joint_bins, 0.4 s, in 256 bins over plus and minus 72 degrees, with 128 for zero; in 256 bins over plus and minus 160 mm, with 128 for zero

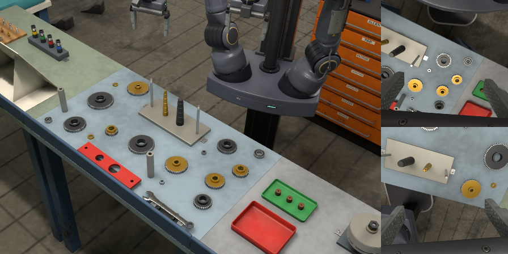R joints 23 -8 6 88 -18 94 -19, 314 -400 383, 0 0 -100, 0 -100 0, 110. L joints -57 25 1 69 -11 103 57, 303 -61 443, 0 0 -100, 0 100 0, 110. Torso joints 575. Base. Camera 1635 195 1246, -70 -23 -68, -34 94 3

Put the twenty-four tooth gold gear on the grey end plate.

128 128 128 128 128 128 128 255 128 128 128 128 128 128 128 255 128 131 78 125
